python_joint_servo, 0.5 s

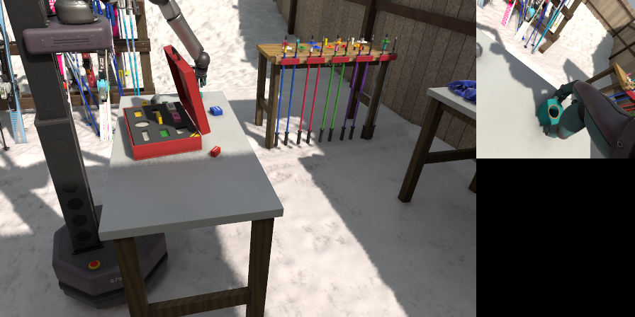R joints -28 95 -14 56 -90 -41 52, 556 299 805, 0 0 -100, 13 99 0, 53, tips 15 10 125, 23 77 126, 6 78 126, -10 40 67, -21 39 60. Torso joints 924. Base. Camera 83 -1382 1471, 34 78 -52, 92 -38 3
arm.servo_j([-0.494, 1.658, -0.252, 0.969, -1.576, -0.721, 0.903])
arm.gripper.move(0.053)
arm.move_thumb(0.015, 0.010, 0.125)
arm.move_index(0.023, 0.077, 0.126)
arm.move_middle(0.006, 0.078, 0.126)
arm.move_ring(-0.010, 0.040, 0.067)
arm.move_little(-0.021, 0.039, 0.060)
torso.move(0.924)
base.move(0.000, 0.000, 0.000)

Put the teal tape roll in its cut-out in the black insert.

arm.gripper.move(0.035)
arm.move_thumb(0.016, 0.024, 0.123)
arm.move_index(0.023, 0.069, 0.124)
arm.move_middle(0.006, 0.071, 0.124)
arm.move_ring(-0.010, 0.040, 0.064)
arm.move_little(-0.021, 0.039, 0.058)
